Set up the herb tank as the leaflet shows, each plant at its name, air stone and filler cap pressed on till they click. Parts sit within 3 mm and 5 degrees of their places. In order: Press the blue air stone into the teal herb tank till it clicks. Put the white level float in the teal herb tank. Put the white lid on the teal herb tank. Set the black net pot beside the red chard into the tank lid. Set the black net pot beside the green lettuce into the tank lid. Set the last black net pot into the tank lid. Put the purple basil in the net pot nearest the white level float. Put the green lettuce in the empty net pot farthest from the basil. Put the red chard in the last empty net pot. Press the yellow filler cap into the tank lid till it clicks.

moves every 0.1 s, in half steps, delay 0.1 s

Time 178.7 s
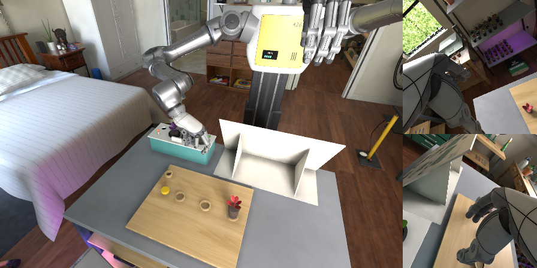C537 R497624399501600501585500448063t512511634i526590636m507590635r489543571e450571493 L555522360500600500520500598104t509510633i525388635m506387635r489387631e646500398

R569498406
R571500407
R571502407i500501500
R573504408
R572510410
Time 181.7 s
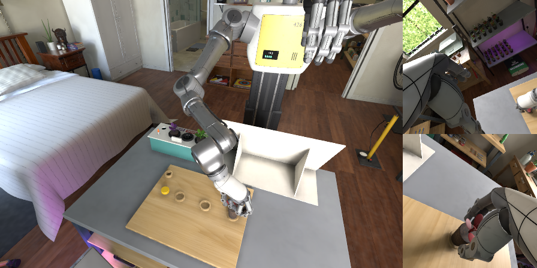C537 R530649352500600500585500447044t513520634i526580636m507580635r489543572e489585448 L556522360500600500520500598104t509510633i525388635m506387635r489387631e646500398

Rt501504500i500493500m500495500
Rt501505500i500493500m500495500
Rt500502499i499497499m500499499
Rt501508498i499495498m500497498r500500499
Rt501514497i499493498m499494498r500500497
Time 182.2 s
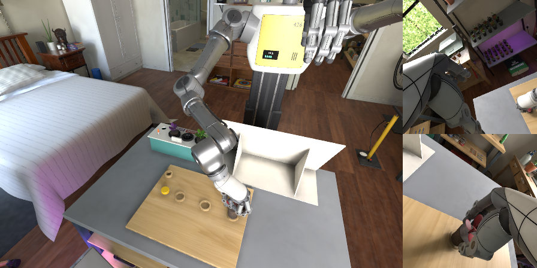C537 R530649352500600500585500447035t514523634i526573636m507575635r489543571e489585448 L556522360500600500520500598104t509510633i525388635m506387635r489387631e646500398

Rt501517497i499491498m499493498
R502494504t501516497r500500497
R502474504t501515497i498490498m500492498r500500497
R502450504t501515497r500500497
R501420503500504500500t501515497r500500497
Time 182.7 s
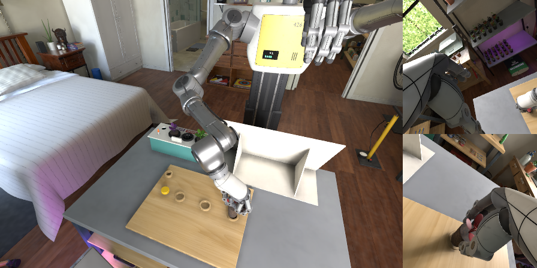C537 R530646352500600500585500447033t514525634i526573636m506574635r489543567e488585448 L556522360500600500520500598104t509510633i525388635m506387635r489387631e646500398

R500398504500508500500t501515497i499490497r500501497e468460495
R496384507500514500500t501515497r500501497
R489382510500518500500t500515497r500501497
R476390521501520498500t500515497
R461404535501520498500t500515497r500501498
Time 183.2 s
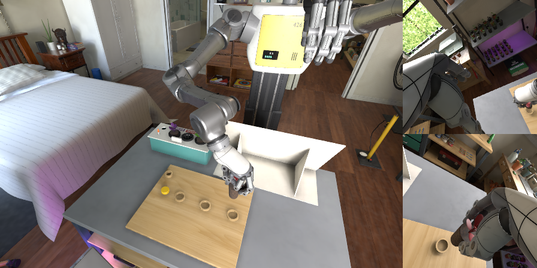C537 R528619353499600499578500438033t514524634i526573636m507574635r489545562e479576450 L556522360500600500520500598104t509510633i525388635m506387635r489387631e646500398

R440440558503520499500t500515497
R428474576502520501500t500515497r500502499
R430496591500520500500t500515497
R438500601501520498500t500516497
R449500607503520499500t500515497
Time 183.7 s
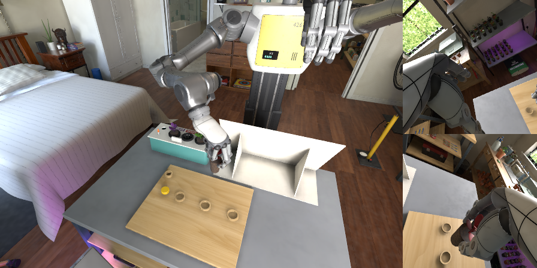C537 R512609371500600499565499424033t514524634i526572636m507574635r489547560e462572466 L555522360500600500520500598104t509510633i525388635m506387635r489387631e646500398

R455500608503520499500t500516497
R461502609503520499500t500516497
R462502612502520501500t500516497
R462502612502520501500t500516497
R461502614503520499500t500516496m500493497
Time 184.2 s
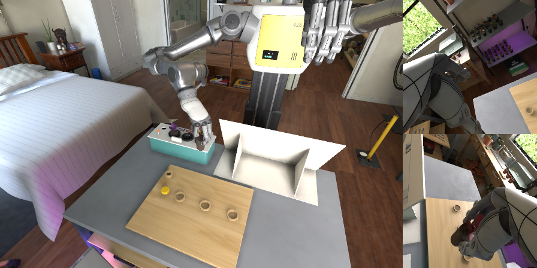C537 R500608399499600499550499413033t514524634i526572636m507574635r489547560e449570496 L556522360500600500520500598104t509510633i525388635m506387635r489387631e646500398

R462502612503520499500t500516496
R462504612503520499500t500516497
R463510610502520501500t500515497
R465520607502520501500t500515497
R470544594502520501500t500516497
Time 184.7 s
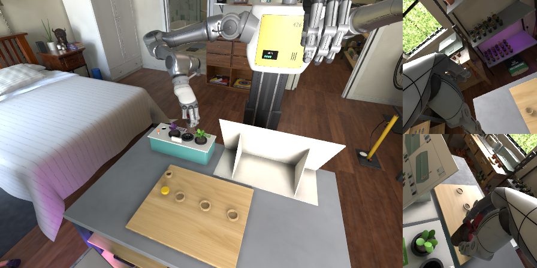C537 R490610427500600499533499406033t514524634i526572636m507574635r489547560e444558528 L556522360500600500520500598104t509510633i525388635m506387635r489387631e646500398

R478564573503518499500t500516497i498491498
R487568541502512501500t500516497
R495556516502506501500t500516497
R501532503t499515497
Rt499515497
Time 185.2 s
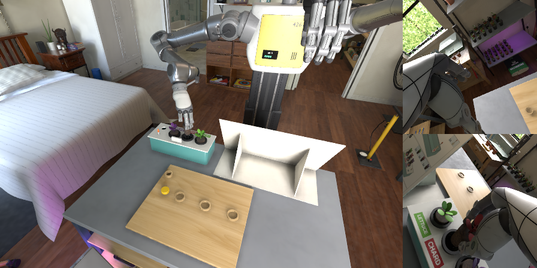C537 R486624439500600500523500403033t514524634i526573636m507574635r489547560e448563546 L556522360500600500520500598104t509510633i525388635m506387635r489387631e646500398

Rt499515497
Rt499515497
R502500504t499515497
R503514502t499515497
R504530500t499515497
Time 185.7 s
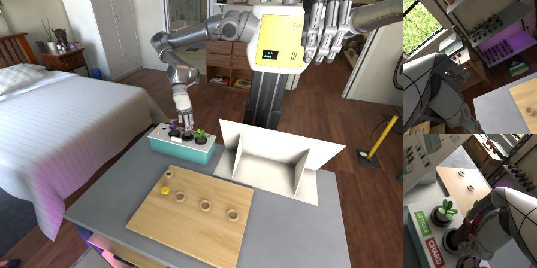C537 R486625439500600500523500403033t514524634i526573636m507574635r489547560e449564546 L556522360500600500520500598104t509510633i525388635m506387635r489387631e646500398

R503540499t499515497
R502544501t499515497
R503536502t499515497
R502526504t499512497i499493498m500495498
R503512502t500504499i500498499m500498499
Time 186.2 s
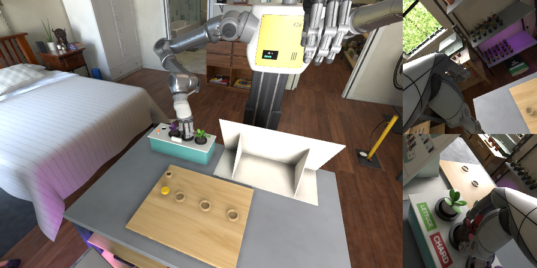C537 R486635439500600500523500403033t514524634i526573636m507574635r489547560e452572546 L556522360500600500520500598104t509510633i525388635m506387635r489387631e646500398

Rt500499500i500501500m500501500
hold
Rt500499500i500501500m500501500
Ri500501500m500501500
Rt500497500i500503500m500503500
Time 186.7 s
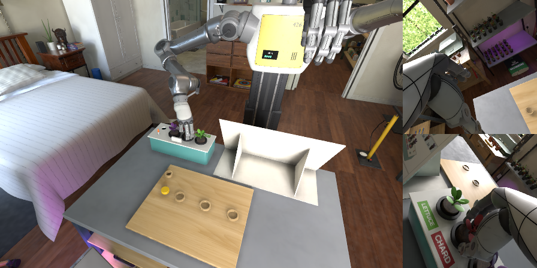C537 R486637439500600500523500403037t514522634i526575636m507576635r489547560e452573546 L556522360500600500520500598104t509510633i525388635m506387635r489387631e646500398

Rt499494500i500508500m500507500r500499503
Rt499492500i500511500m500509500r500497506
Rt498491500i500512500m500511500r500497507
Rt499494500m500507500r500498507
Rt500498500
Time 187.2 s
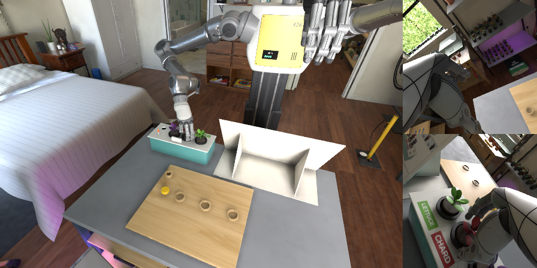C537 R486636439500600500523500403059t512513634i526588636m507588635r489544567e452573546 L556522360500600500520500598104t509510633i525388635m506387635r489387631e646500398

Rr500500503
hold
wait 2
R502476504e496492500
R502450501t500501500i500499500m500499500
R499422490t500504500m500498500
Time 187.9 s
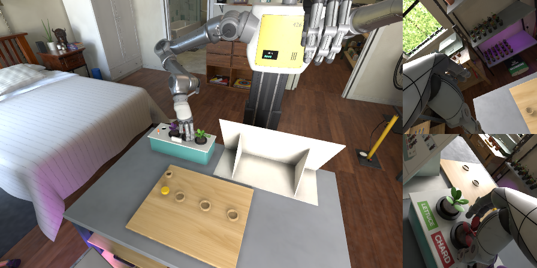C537 R486635439500600500523500403061t512512634i526590636m507589635r489543571e452573547 L556522360500600500520500598104t509510633i525388635m506387635r489387631e646500398

R494408471t501509500i499497500m500496500r500500498
R485418442t500501500i500498500m500499500r500500501
R478442415t500503500i500497500m500497500r500500501
R470468397t500498500i500499500m499500500
R467484390i500499500m500499500
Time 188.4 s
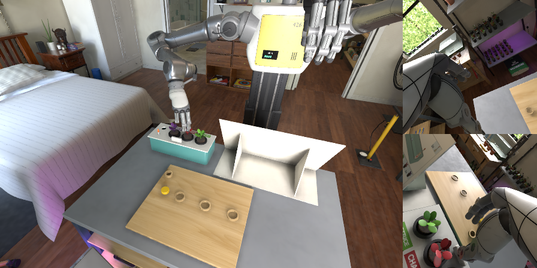C537 R482616428500600500523501403054t513517634i526587636m507586635r489543571e445561535 L556522360500600500520500598104t509510633i525388635m506387635r489387631e646500398

R467494390t500499500i500499500
R470496394t500501500i500498500m500499500
R471498392t500504500m500498500
R471504392t500501500m500499500
R471528399t500502500i500497500m500499500
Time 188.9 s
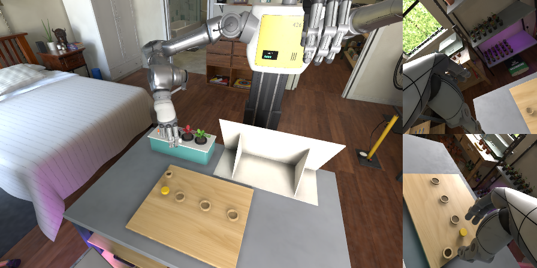C537 R473615399500600501523501403051t513517634i526585636m507585635r489543571e446567509 L556522360500600500520500598104t509510633i525388635m506387635r489387631e646500398

R476554411t500507499i500495499m500496499r500500498
R481582433t500501500i500499500m500499500r499500500
R488600458t500505500i500497500m500497500r500500499
R495610481t500498500i501500500m500499500r500500501
R500610496t500499500i500499500m500499500
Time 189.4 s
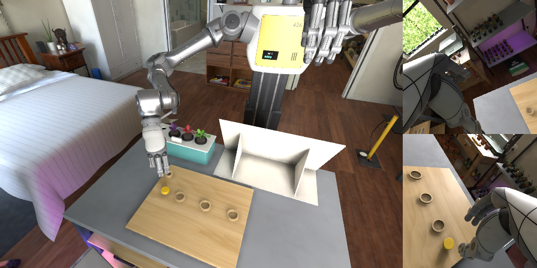C537 R467630378501600501523501403044t514522634i526582636m507582635r489543571e453577490 L556522359500600500520500598104t509510633i525388635m506387635r489387631e646500398

R502592501i500501500
R502568504
R504536505
hold
hold
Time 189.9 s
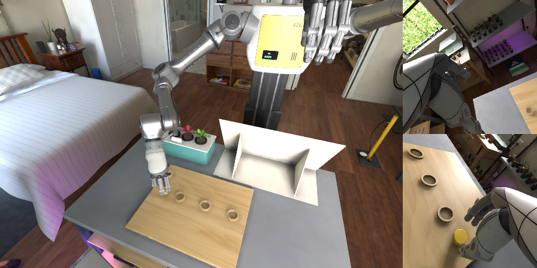C537 R466650377500600501523501403044t514521634i526581636m507581635r489544571e459586488 L556522360500600500520500598104t509510633i525388635m506387635r489387631e646500398

hold
R502512501
R502524501i500499500m500499500
R503530502
R503526502t500501500
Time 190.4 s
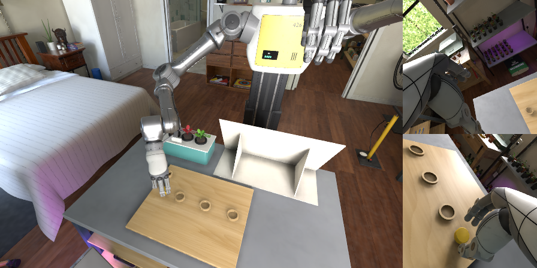C537 R466653377500600500523500403044t514521634i526581636m507581635r489544571e460588488 L556522360500600500520500598104t509510633i525388635m506387635r489387631e646500398

R503514502
hold
hold
Rt500501500i500498500m500499500
Rt501504500i500494500m500496500
Rm500496500
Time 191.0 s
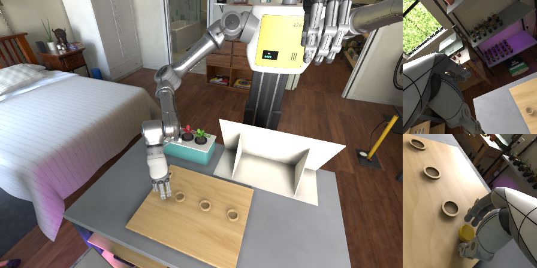C537 R466657377500600500523500403042t514522634i526580636m507580635r489544571e462589487 L556522360500600500520500598104t509510633i525388635m506387635r489387631e646500398

Rt501504500i500494500m500496500
Rt501503500i500494500m500496500
Rt500503500i500494499m500496500
Rt500503500i500494499m500496500
Rt500499500i500499500m500496500
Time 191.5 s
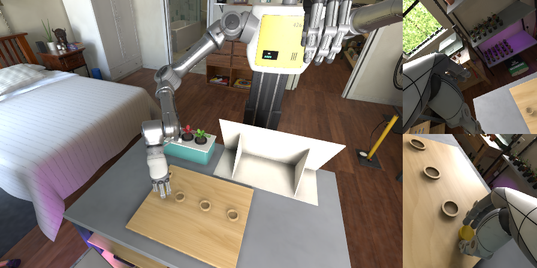C537 R467657377500600500523500403029t515527634i526570636m507573635r489544571e462589487 L556522360500600500520500598104t509510633i525388635m506387635r489387631e646500398

Rm500496500
Rm500495500
Rt501508499i499497499m500499499
Rt502518496i499492498m500496498r500500497
R501494503t502519496i499492498m500495497
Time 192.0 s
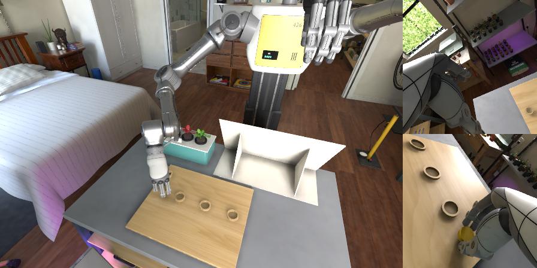C537 R467657377500600500523500403027t514526634i526569635m507569635r489544571e462589487 L556522360500600500520500598104t509510633i525388635m506387635r489387631e646500398

R501474503t501519495i499490497m500491496r500500497
R502450504t501519495i498489497r500500497
R502420508t502520494i498488496m499489496r500500497
R501400514t502521494r500500497
R499388530t502524493i498487496m499489496r500501497
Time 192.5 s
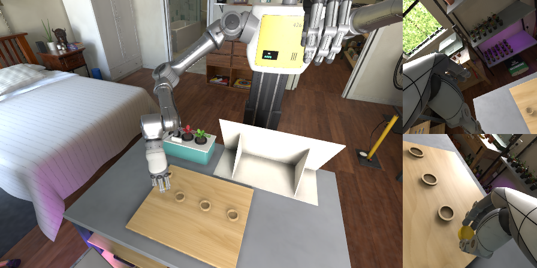C537 R466648377500600500523500403024t515529634i526568635m507569635r489544566e458586489 L556522360500600500520500598104t509510633i525388635m506387635r489387631e646500398

R496392546500500500500t502527491i497486495m500488495r500501497
R492402565t503530490i497485495m500487495r500501497
R492418581t503529490
R489438598t503529490r500501498
R487454608t503529490
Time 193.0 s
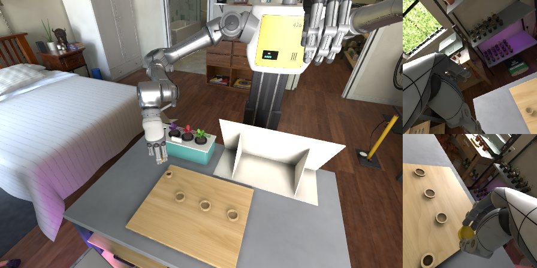C537 R464623390499600499522499403023t515529634i526568635m507569635r489545562e448572503 L556522360500600500520500598104t509510633i525388635m506387635r489387631e646500398

R485472612t502529490m499486494r500502499
R485486616t502529490
R484496618t502529490
R487500617t502529490
R487504617t502529490
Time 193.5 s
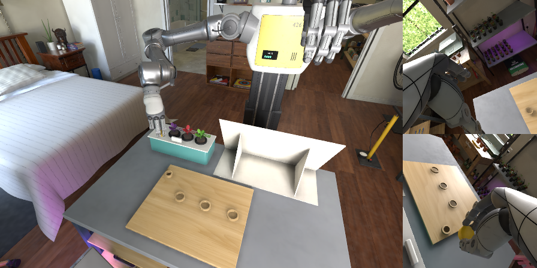C537 R460616419499600499522499403023t515529634i526568635m506569635r489547560e443554531 L556522360500600500520500598104t509510633i525388635m506387635r489387631e646500398

R487510617t502529490e514426583
R486520615t502529490e522450585 Le494504499
R487532613t502529490
R488552595t502529490
R490568576t502529490
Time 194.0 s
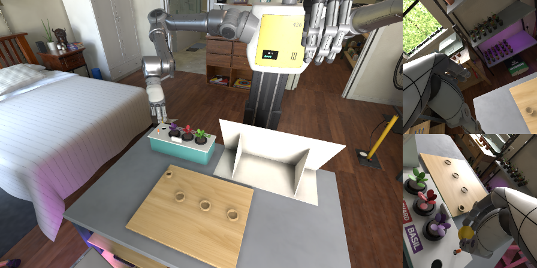C537 R456620448500600499523499403023t515529634i526568635m506569635r489547560e448538555 L556522360500600500520500598104t509510633i525388635m506387635r489387631e646501398

R494568545t501525491i498486495m500488495
R500552519t500520494i498488496m501491496
R502528504t500521493m501490496
Rt500522493m500490496
R502498504t500521494m499491496
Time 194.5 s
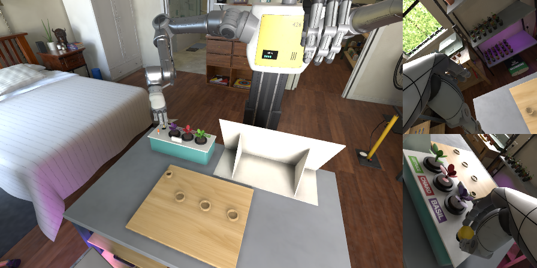C537 R455635458500600500523500403024t515529634i526568635m507569635r489547560e451545561 L555522360500600500520500598104t509510633i525388635m506387635r489387631e646501398

Rt500521494
Rt500520494
R502502501t500521494i499489497
R503506499t500521494m500491497
R504508500t500521495
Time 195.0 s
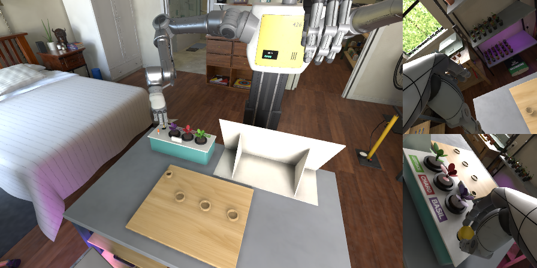C537 R455635459500600500523500403024t515529634i526568635m506569635r489547560e451545561 L556522360500600500520500598104t509510633i525388635m506387635r489387631e646501398

R503510502t500521494
R503510502t500521494
R503508502t500520494
R503508502t500520494
R502510504t500520494
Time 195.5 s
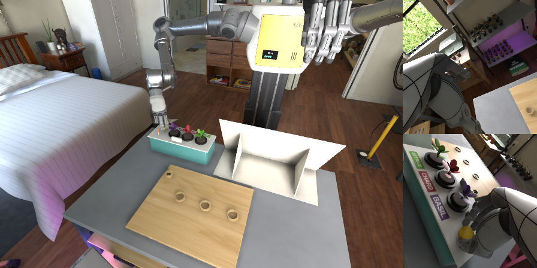C537 R455638458500600500523500403024t515529634i526568636m506569635r489547560e451549561 L556522360500600500520500598104t509510633i525388635m506387635r489387631e646501398

R502512504t500524493i497488496m500489496
R502508504t500527491i497486495m500488495
R502502504t501529490i497485495m500487495
R501498503t501529490
R502494504t501529490
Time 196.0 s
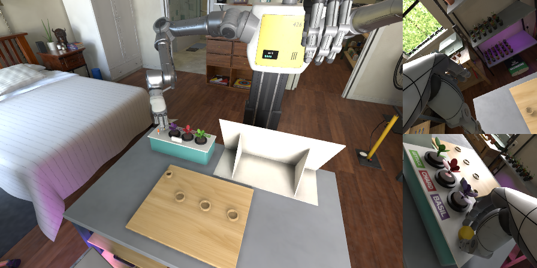C537 R455639458500600500523500403023t515529634i525568635m507569635r489547560e451549561 L556522360500600500520500598104t509510633i525388635m506387635r489387631e645501398

Rt501529490m499487494
Rt500525492i498486495m499488495
Rt499520494i499489496m500491496
Rt499520494
Rt499515496i499492497m500493497
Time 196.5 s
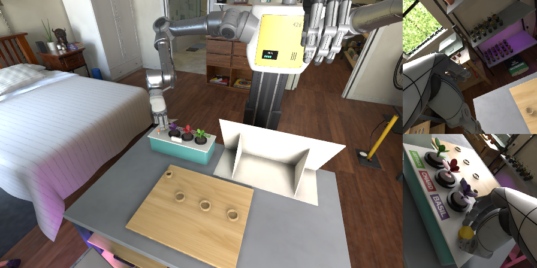C537 R455638458500600500523500403024t515529634i526568635m507569635r489547560e451548561 L556522360500600500520500598104t509510633i525388635m506387635r489387631e646500398

Rt500504499i499498499m499498499
Rt500499500i499500500m499500500
Ri499501500
R502496501m500501500
Rt500500499i500501500
Rt500497500i500503500m500503500
Rt499494500i500509500m500507500r500498504
Rt499495500i500508500r500499505
Rt500499500i500505500r500499506
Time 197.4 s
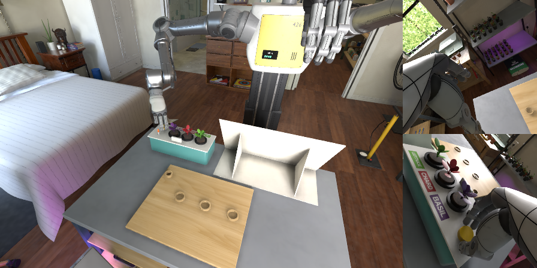C537 R455638458500600500523500403034t514524634i526574635m506574636r489546561e451548561 L556522360500600500520500598104t509510633i525388635m506387635r489387631e646501398

R503494502i500501500r500499506
R503476502
R503454502t500501500r500498504
R503430502
R505412503e496430502
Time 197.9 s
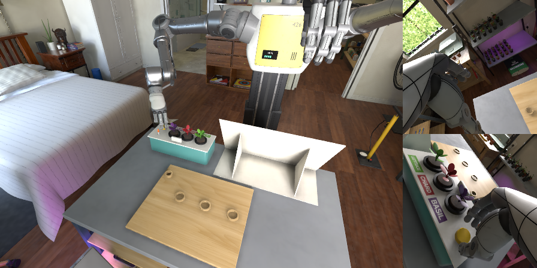C537 R455634458500600500523500403039t514523634i526578635m506578636r489544570e451544561 L556522360500600500520500598104t509510633i525388635m506387635r489387631e646501398

R510402499e504458516
R521402496e513506526
R542412488e509528517
R563424479
R578444474
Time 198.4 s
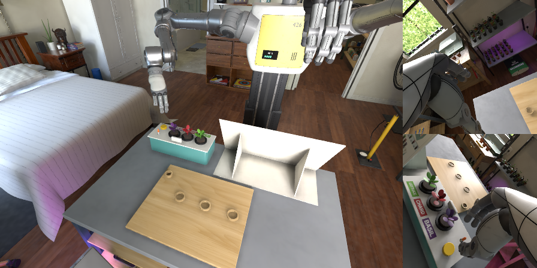C537 R459610457499600499523499403039t514523634i526578635m506578636r489543571e453539567 L556522360500600500520500598104t509510633i525388635m506387635r489387631e646501398

R582462472
R567474477e482466459
R549482485e481416457
R529490494e488420465
hold
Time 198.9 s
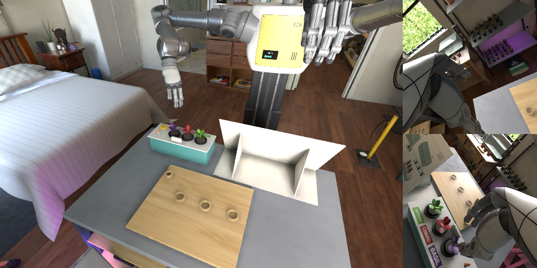C537 R475601450499600500522500403039t514523634i526578635m506578636r489543571e449531559 L556522360500600500520500598104t509510633i525388635m506387635r489387631e646501398

hold
hold
hold
R503498502
hold
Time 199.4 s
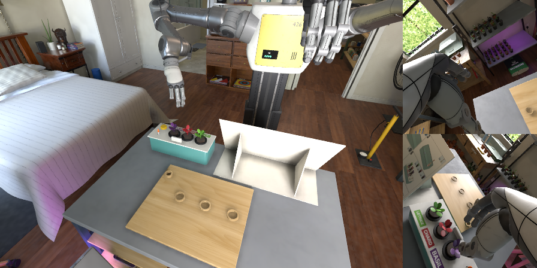C537 R477601450500600500523500403039t514523634i526578635m506578636r489543571e449527557 L556522360500600500520500598104t509510633i525388635m506387635r489387631e646500398

hold
hold
hold
hold
hold
